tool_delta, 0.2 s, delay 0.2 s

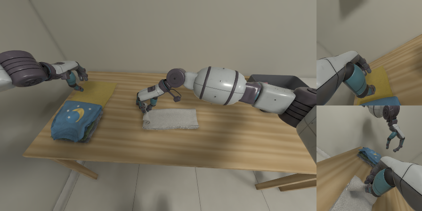R -75 509 419, -21 98 0, -98 -21 -3, 0, tips 19 43 154, 31 61 154, 7 64 156. L -388 381 486, 0 97 26, 4 26 -97, 44, tips 21 -26 153, 30 -90 154, 6 -91 154. Base. Head 0 49. Camera 1395, 0 75 66, 100 0 0

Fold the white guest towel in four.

R499469460493500499500t505532487i497481491m499488493 L500500501500500500501t500500500 B500500500
